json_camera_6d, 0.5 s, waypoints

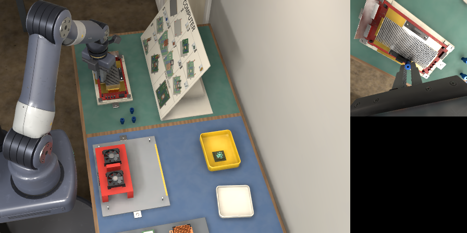R -270 -144 1823, -6 60 80, 88 41 -24, 13. Base. Camera 2269, 6 -59 -80
{"arm": {"position": [-0.270, -0.144, 1.823], "rotation": [0.475, -0.688, 0.549, 0.878, 0.411, -0.245], "gripper": 0.013}, "base": [0.000, 0.000, 0.000]}

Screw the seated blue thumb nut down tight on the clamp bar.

{"arm": {"position": [-0.268, -0.144, 1.822], "rotation": [0.140, -0.790, 0.597, 0.988, 0.148, -0.037], "gripper": 0.028}, "base": [0.000, 0.000, 0.000]}
